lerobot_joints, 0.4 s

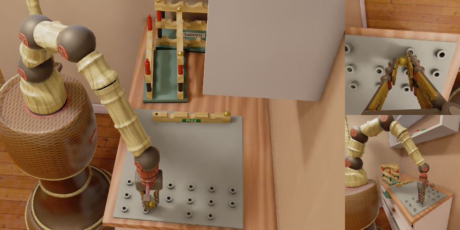R joints 31 23 37 85 0 34 -133, 526 -291 47, 0 0 -100, -98 -21 0, 20. Torso joints 237. Base. Camera 780 -1079 1484, -14 64 -76, 98 21 -1
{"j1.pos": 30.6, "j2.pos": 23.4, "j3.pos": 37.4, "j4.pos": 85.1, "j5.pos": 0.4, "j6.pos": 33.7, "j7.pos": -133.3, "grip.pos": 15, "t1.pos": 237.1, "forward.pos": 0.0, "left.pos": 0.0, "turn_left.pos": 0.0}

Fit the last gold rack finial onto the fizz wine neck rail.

{"j1.pos": 29.5, "j2.pos": 19.8, "j3.pos": 37.0, "j4.pos": 87.6, "j5.pos": 0.3, "j6.pos": 35.3, "j7.pos": -132.2, "grip.pos": 0, "t1.pos": 237.1, "forward.pos": 0.1, "left.pos": 0.0, "turn_left.pos": 0.0}
